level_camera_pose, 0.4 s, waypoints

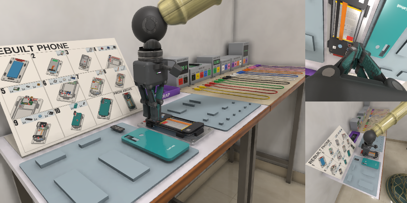R -17 204 560, -5 100 5, -70 0 -72, 0. Camera 1140, -2 29 96, 100 7 0
R496551390495600505430500428000

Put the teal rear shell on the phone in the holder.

R496553370499600500430500428075
